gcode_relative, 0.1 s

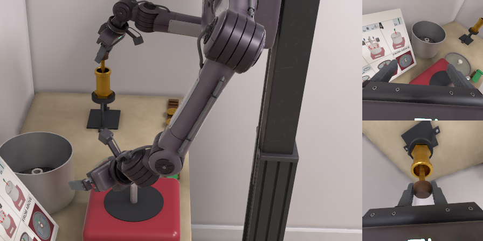R 462 -305 253, 41 -15 -90, 34 94 0, 37. L 370 374 282, 60 -58 -55, -65 -76 9, 110. Base. Camera 147 1492 1141, 2 -85 -53, -100 -5 5

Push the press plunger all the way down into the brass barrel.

T1 G91 G1 X-0.3 Y-0.3 Z-7.6 A0.0 B0.0 C0.0 S24.7
